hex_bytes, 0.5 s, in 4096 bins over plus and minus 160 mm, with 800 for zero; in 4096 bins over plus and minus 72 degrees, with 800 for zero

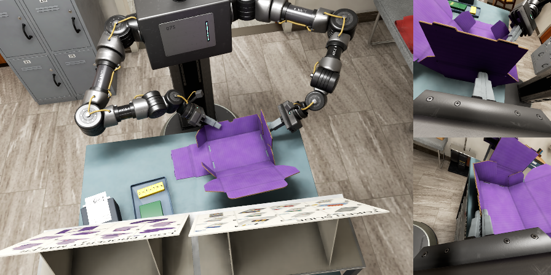R -58 1229 876, 82 54 -20, 16 -55 -82, 3. L 140 1208 830, -81 56 -18, -21 0 98, 0. Base. Camera 1279, -7 83 55, 100 8 0

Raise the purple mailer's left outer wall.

800800800800800800FF67E580B7EA7FC80580EFFF800800800
